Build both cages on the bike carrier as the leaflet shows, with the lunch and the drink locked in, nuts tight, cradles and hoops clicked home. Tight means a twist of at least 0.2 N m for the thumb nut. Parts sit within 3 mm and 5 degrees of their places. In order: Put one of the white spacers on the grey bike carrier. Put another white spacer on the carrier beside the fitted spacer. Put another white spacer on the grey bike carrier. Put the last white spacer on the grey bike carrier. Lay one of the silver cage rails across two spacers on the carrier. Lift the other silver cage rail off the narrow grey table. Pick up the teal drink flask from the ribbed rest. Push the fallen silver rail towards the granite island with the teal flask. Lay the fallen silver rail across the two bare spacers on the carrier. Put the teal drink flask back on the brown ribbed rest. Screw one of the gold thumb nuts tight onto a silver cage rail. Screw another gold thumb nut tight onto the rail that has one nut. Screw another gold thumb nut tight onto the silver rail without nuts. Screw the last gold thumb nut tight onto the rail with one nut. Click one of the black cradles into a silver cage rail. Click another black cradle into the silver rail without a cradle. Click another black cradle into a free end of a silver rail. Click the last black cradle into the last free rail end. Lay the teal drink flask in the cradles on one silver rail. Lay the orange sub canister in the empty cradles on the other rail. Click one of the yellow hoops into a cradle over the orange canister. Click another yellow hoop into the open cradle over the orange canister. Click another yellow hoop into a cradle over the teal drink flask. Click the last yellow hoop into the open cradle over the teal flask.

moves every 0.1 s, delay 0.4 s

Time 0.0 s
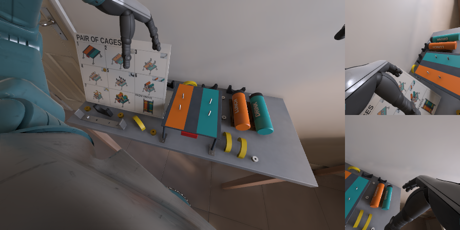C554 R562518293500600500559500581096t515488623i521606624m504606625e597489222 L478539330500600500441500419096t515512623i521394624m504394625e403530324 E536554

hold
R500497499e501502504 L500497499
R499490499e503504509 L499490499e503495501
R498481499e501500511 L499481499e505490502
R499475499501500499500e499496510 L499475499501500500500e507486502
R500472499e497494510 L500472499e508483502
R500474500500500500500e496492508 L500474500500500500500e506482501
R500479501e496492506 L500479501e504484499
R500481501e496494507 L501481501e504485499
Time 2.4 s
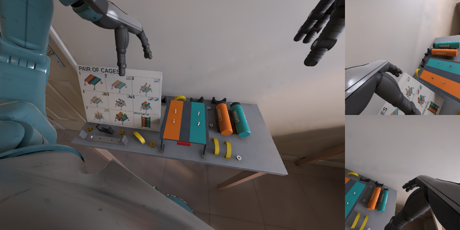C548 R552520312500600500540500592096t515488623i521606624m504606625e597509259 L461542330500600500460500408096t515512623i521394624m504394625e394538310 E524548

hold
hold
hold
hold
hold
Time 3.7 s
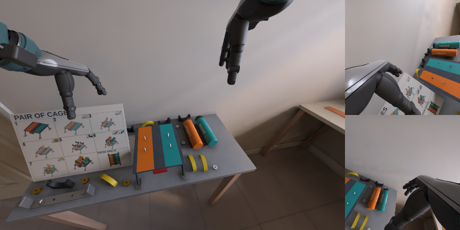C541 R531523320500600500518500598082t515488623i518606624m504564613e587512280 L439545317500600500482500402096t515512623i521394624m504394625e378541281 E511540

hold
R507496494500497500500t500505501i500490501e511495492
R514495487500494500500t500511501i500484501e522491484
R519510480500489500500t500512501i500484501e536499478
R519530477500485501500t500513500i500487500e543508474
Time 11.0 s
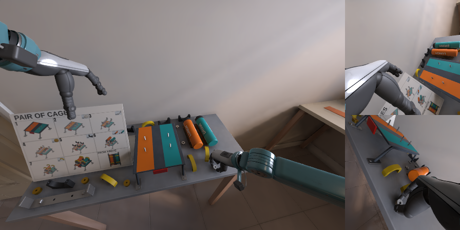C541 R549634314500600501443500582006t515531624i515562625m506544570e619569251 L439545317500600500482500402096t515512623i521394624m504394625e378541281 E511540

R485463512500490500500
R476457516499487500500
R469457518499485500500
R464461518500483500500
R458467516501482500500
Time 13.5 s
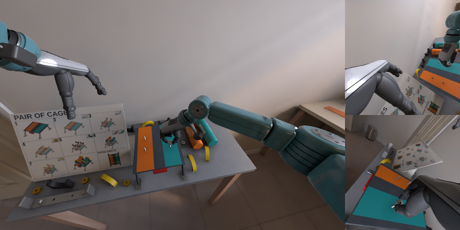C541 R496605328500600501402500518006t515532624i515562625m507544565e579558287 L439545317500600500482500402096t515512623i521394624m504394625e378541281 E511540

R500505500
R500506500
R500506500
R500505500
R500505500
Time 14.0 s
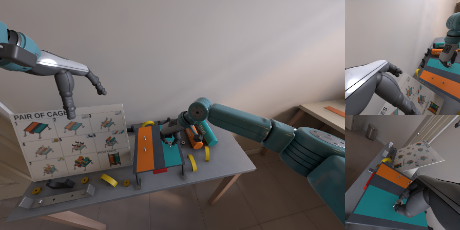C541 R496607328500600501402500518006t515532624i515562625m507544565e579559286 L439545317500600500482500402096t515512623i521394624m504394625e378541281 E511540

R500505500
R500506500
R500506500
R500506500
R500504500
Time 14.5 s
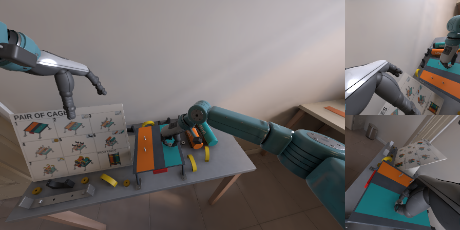C541 R496610328500600501402500518006t515532624i515562625m507544565e579561286 L439545317500600500482500402096t515512623i521394624m504394625e378541281 E511540

hold
Rt500505499i501495499
Rt500504499i501496499
Rm500500501
Rt500502500i500498500
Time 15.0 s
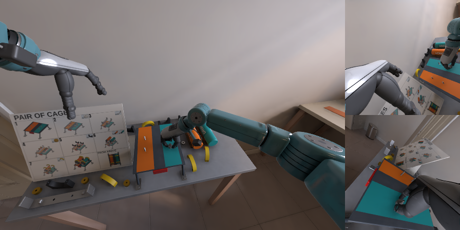C541 R496613328500600501402500518006t515532624i515562625m507544565e579562286 L439545317500600500482500402096t515512623i521394624m504394625e378541281 E511540

Rt500499500i499500500m500500499
R500500500i500501500m500500499
Rt500498500i500502500
Rt500498500i500503500
Rt500497500i500503500
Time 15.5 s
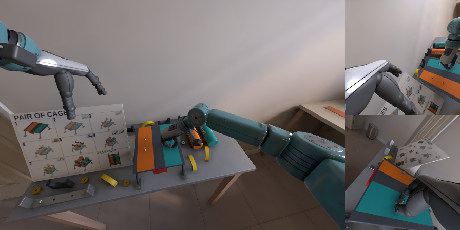C541 R496612328500600501402500518007t515531624i515562625m507544566e579562286 L439545317500600500482500402096t515512623i521394624m504394625e378541281 E511540

Rt500492500i500508500m500499503
Rt500493500m500500505
Rt500495500m500500506
Rm500500506
hold
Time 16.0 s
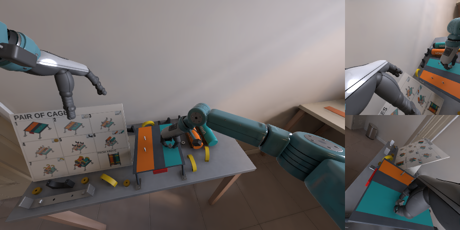C541 R496612328500600501402500518013t515527624i516566625m507544565e579562286 L439545317500600500482500402096t515512623i521394624m504394625e378541281 E511540

Rm500500503
hold
hold
R502488502500506500500e505489501
R506477505500512500500
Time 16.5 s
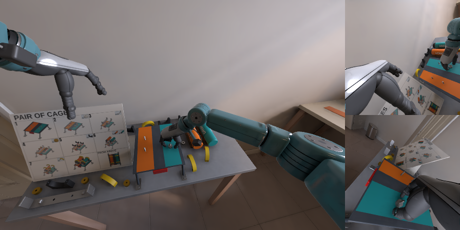C541 R496612328500600501402500518020t515523624i516572625m507543574e579562286 L439545317500600500482500402096t515512623i521394624m504394625e378541281 E511540

R511473510500516500500
R516476515500518500500
R520481519500519500500
R521488520500519500500
R520496521499519500500
R519503521500519500500
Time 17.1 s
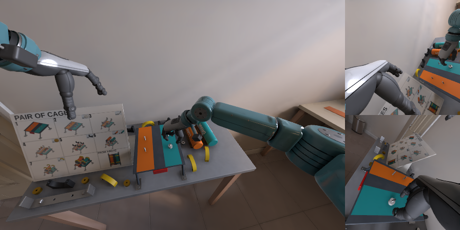C541 R500603332500600501408500539020t515522624i516572625m507543574e583555286 L439545317500600500482500402096t515512623i521394624m504394625e378541281 E511540

R517511519500519500500
R514519516500519500500
R510526513500519500500e498509499
R506532510500519500500e494513500
R503537507501519500500e492518499
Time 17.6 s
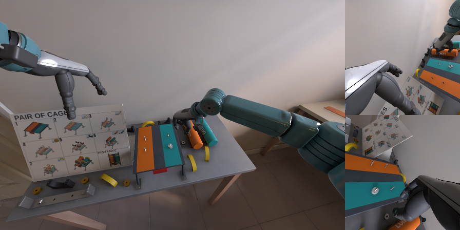C541 R510602343500600500427500569020t515522624i516572625m507543574e587553285 L439545317500600500482500402096t515512623i521394624m504394625e378541281 E511540

R501540505501519500500
R500536503500516500500
R500529501500512500500
R500517500501507500500
hold
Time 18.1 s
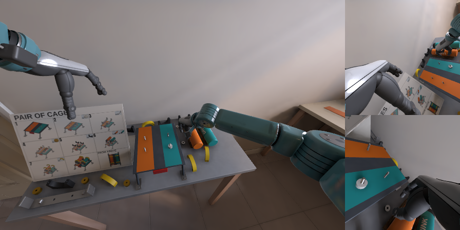C541 R514619348500600500456500590020t515522624i516572625m507543574e583562284 L439545317500600500482500402096t515512623i521394624m504394625e378541281 E511540

R500500500500500500500
hold
hold
R500509500
R500517500t500502500i499499500
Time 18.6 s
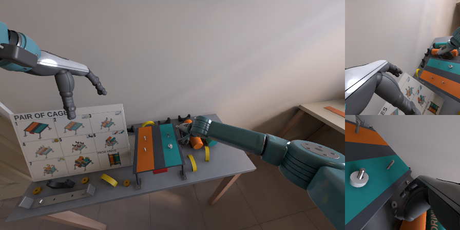C541 R514627348500600500466500594020t515522624i516572625m507543574e581567283 L439545317500600500482500402096t515512623i521394624m504394625e378541281 E511540

R499518500i500499500
R499513500t500506499i500495499m500500499
Rt500502500i500497500m499500500
R500502499t500503500i500497500
Rt501506499i501494499m500500498
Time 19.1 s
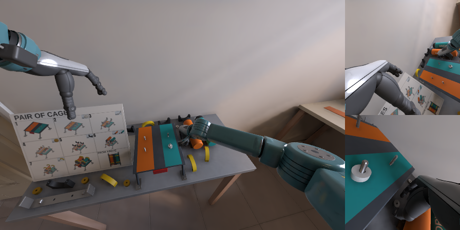C541 R513632349500600500466500594019t515524624i515571625m507543574e579569283 L439545317500600500482500402096t515512623i521394624m504394625e378541281 E511540

Rt501511498i501490498m500500497
Ri501490498
Rt500508498m500500497
Ri501493498m500500497
Rt500507498m500500497
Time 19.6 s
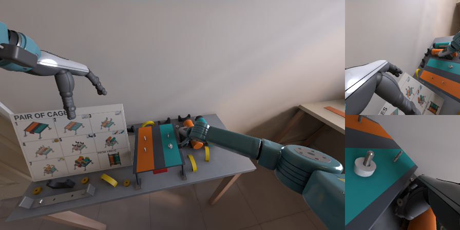C541 R513634348500600500466500594008t516531623i516564624m506543572e579570282 L439545317500600500482500402096t515512623i521394624m504394625e378541281 E511540

Ri501492498m500500497
Rm500500497
R500493501m500500497
R500480501500499500500t501508498m500500497e505487504
R500465501500497500500e508479506
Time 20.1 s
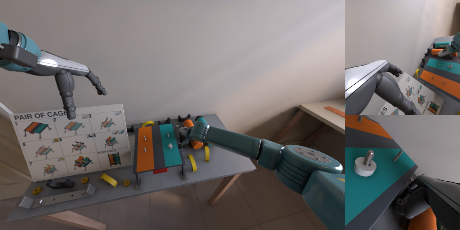C541 R513634348500600500466500594005t516533623i516562624m506543567e579570282 L439545317500600500482500402096t515512623i521394624m504394625e378541281 E511540

R501454502500495500500e510474506
R500448503500493500500i501492498m500501499e509471506
R499447505500490500500
R496453505499486500500
R493465504499483500500
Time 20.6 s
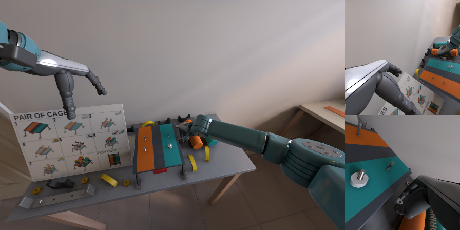C541 R513621349500600500462500593005t516533623i516562624m506543564e582563284 L439545317501600500482500402096t515512623i521394624m504394625e378541281 E511540

R489477501500482500500
R485486498500482500500
R481493495500481500500
R478497493500481500500
R475503490500481500500
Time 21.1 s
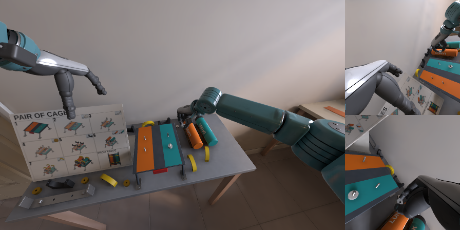C541 R511599351500600500440500580005t516533623i516562624m506544563e583551287 L439544317500600500482500402096t515512623i521394624m504394625e378541281 E511540

R473509489500481500500
R475514490500484500500
R480518492500488500500
R488516495500492500500
R495508498
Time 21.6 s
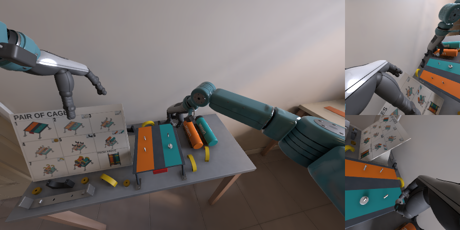C541 R498599346500600500416500554005t516533623i516562624m506544563e575553289 L439544317500600500482500402096t515512623i521394624m504394625e378541281 E511540

hold
hold
hold
R501502500501500501500
R502504500
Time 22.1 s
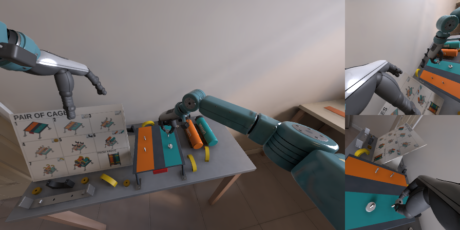C541 R492604344500600500410500543005t516533623i516562624m506544563e569557289 L439544317500600500482500402096t515512623i521394624m504394625e378541281 E511540

R501504500501500501500e503500499
R500503500
R500503500
R500504500
R501504500
R500505500
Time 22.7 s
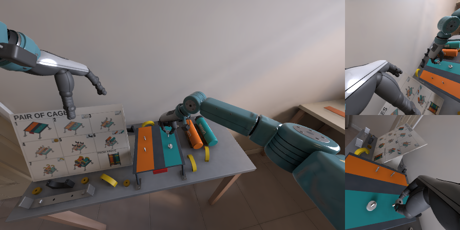C541 R493606344499600501410498543005t516533623i516562624m506544563e571557289 L439545317500600500482500402096t515512623i521394624m504394625e378541281 E511540

R500506500
R500506500
R500505500
R500505500
R500505500
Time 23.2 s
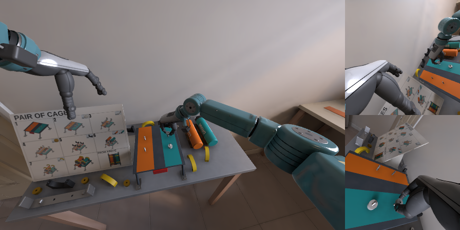C541 R493608344499600501410498543005t516533623i516562624m506544563e571559289 L439545317500600500482500402096t515512623i521394624m504394625e378541281 E511540

R500505500
R500505500
R500505500
R500504500
hold
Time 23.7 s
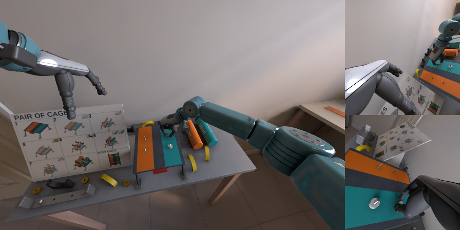C541 R493611344499600501410498543005t516533623i516562624m506544563e570560288 L439545317500600500482500402096t515512623i521394624m504394625e378541281 E511540

R500500500
hold
Rt500506499i501493498m500501500
Rt500502500i500498500m500501500
Rt500499500i500501500m500499500
R500500500t500499500i500501500m500499500
Rt500498500i500502500
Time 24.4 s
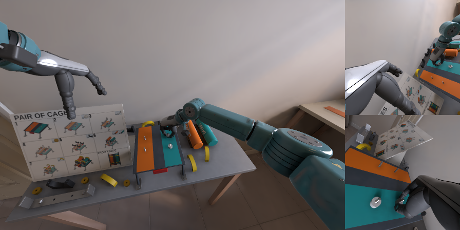C541 R493613344499600501410498543005t516533623i516562624m506544563e570561288 L439545317500600500482500402096t515512623i521394624m504394625e378541281 E511540

Rt500497500i500502500
Rt500493500i500505500m500500502
Rt500492500i500505500m500500506
Rm500499507
Rt499496501i499503501m500499507
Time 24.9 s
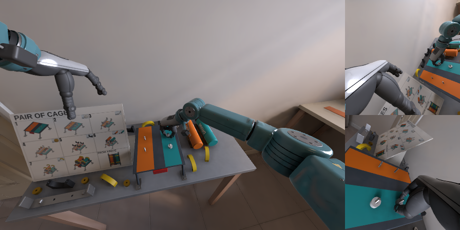C541 R493613344499600501410498543008t516531624i516565625m506544563e570561288 L439545317500600500482500402096t515512623i521394624m504394625e378541281 E511540

Rm500500506
hold
hold
hold
R501490497500503500500t500498500m500500501
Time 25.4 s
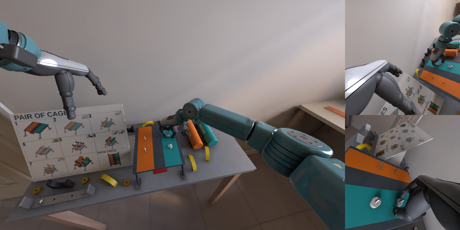C541 R493613344499600501410498543018t516523624i515571625m506543571e570561288 L439545317500600500482500402096t515512623i521394624m504394625e378541281 E511540

R501480493500507500500
R500472483500512500500t500499500
R499470473499515500500
R498472466499517500500e518480499
R495476461499517500500
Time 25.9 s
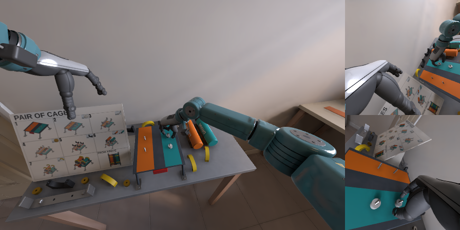C541 R493608343499600501412498547020t515522624i515572626m506543574e572559288 L439545317500600500482500402096t515512623i521394624m504394625e378541281 E511540

R491481458499517500500
R488486459499516500500
R488492469499514500500
R491496480499512500500
R495499490499507500500
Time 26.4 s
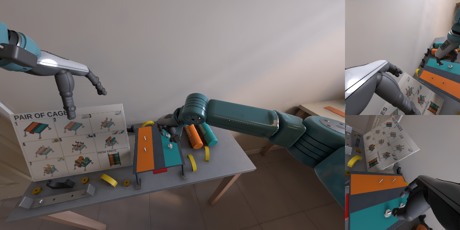C541 R491595324500600501430499571021t515522625i515572626m506543574e579550288 L439545317501600500482500402096t515512623i521394624m504394625e378541281 E511540

hold
hold
hold
B500500503
B501499511
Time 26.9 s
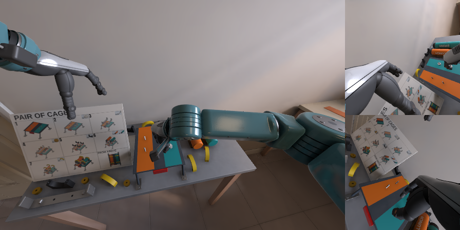C541 R488592314500600500443499582021t515522625i515572626m506543574e575550289 L439545317500600500482500402096t515512623i521394624m504394625e378541281 E511540

B502498523
B503497535
B504496546
B505495555
B506495563
B506495569
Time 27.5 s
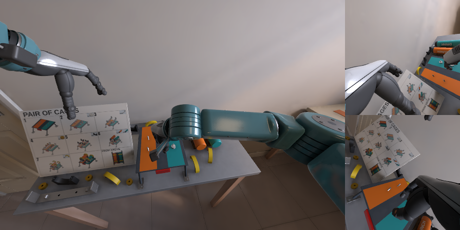C541 R488593314500600500443500582021t515522625i515572626m506543574e575550289 L439545317500600500482500402096t515512623i521394624m504394625e378541281 E511540

B506494573
B506494575
B507494576
B507494574
B506494569
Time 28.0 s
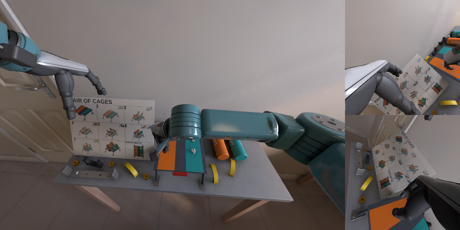C541 R488593314500600500443500582021t515522625i515572626m506543574e575550289 L439545317501600500482500402096t515512623i521394624m504394625e378541281 E511540

B505495563
B505496555
B504496546
B503497535
B502498524
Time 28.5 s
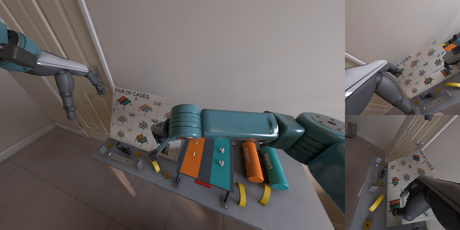C541 R488593314500600500443500582021t515522625i515572626m506543574e575550289 L439545317501600500482500402096t515512623i521394624m504394625e378541281 E511540

B501499512
hold
hold
hold
hold
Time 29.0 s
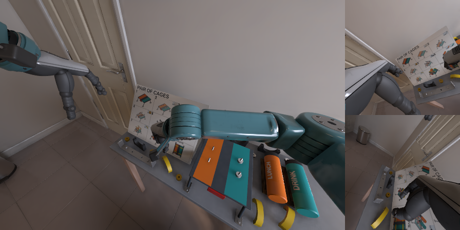C541 R488593314500600500443500582021t515522625i515572626m506543574e575550289 L439545317501600500482500402096t515512623i521394624m504394625e378541281 E511540

hold
E490501
E465504
E435506
E414508
E413508
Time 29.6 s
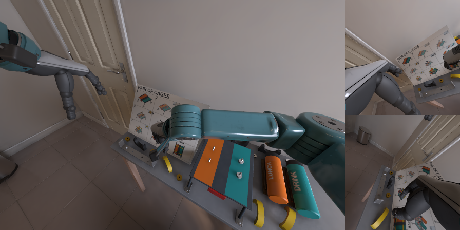C541 R487593314500600500442500581021t515522625i515572626m506543574e575550290 L439545316500600500483500401096t515512623i521394624m504394625e378541280 E510540

E433506
hold
hold
hold
hold
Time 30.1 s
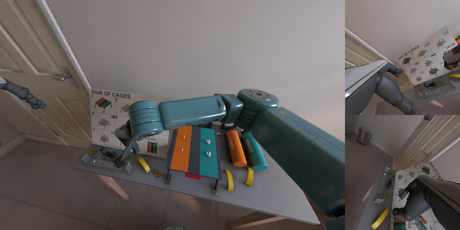C543 R455592304500600500415500553021t515522625i515572626m506543574e546549314 L410544287500600500522500402096t515512623i521394624m504394625e367540230 E488543

hold
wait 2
R508492505500503500500
R517484511500507500500
R529484519500512500500
R539489525500516500500
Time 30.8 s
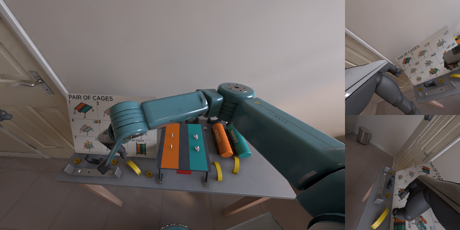C543 R451592301500600500412500548021t515522625i515572626m506543574e541549317 L406544282500600500527500404096t515512623i521394624m504394625e367540223 E485543

R543494529500518500500
R544498529500519499500e537496501
R544501527500519499500e536497499
R543503526500519499500e535499497
R543506526500519500500e534502495
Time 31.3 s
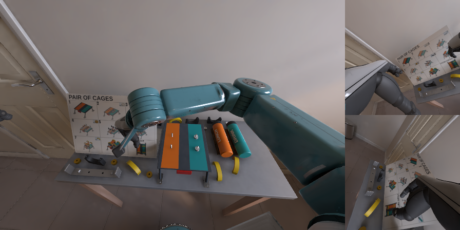C543 R467585312499600500426499567021t515522625i515572626m506543574e555546319 L406544282501600500527500404096t515512623i521394624m504394625e367540223 E485543

R543507527500519500500e534502493
R543508526500519499500
R543508525500519499500
R543509525500519500500
R543510525500519500500
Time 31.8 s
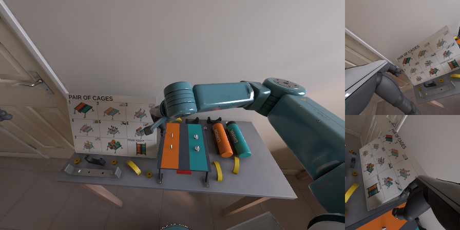C543 R490587326499600500454499589021t515522625i515572626m506543574e574546317 L406544282501600500527500404096t515512623i521394624m504394625e367540223 E485543

R543510525500518499500
R543511524500518499500e524500488
R543512524500519500500e522499488
R543512524500519500500
R543513523500519500500
